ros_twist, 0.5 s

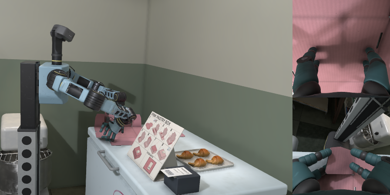R 338 -185 24, -71 18 -68, -17 90 41, 37, tips 19 -27 111, 19 26 111, -19 26 111, -19 -26 111. L 461 32 14, 0 0 -100, -3 100 0, 112, tips 19 66 131, 19 -67 131, -19 -66 131, -19 66 131. Base. Camera 217 -2079 612, 19 97 -17, 98 -18 6

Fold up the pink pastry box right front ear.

right_twist: {linear: {x: -0.004, y: 0.023, z: 0.035}, angular: {x: 0.35, y: -0.84, z: -0.06}}
right_gripper: {position: 0.036}
right_thumb: {thumb_x: 0.000, thumb_y: 0.000, thumb_z: 0.000}
right_index: {index_x: 0.000, index_y: 0.000, index_z: 0.000}
right_middle: {middle_x: 0.000, middle_y: 0.000, middle_z: 0.000}
right_ring: {ring_x: 0.000, ring_y: 0.000, ring_z: 0.000}
left_twist: {linear: {x: -0.001, y: 0.000, z: 0.000}, angular: {x: 0.00, y: 0.00, z: 0.00}}
left_gripper: {position: 0.101}
left_thumb: {thumb_x: 0.000, thumb_y: 0.000, thumb_z: 0.000}
left_index: {index_x: 0.000, index_y: 0.000, index_z: 0.000}
left_middle: {middle_x: 0.000, middle_y: 0.001, middle_z: 0.002}
left_ring: {ring_x: 0.000, ring_y: 0.000, ring_z: 0.002}
cmd_vel: {linear: {x: 0.000, y: 0.000}, angular: {z: 0.000}}
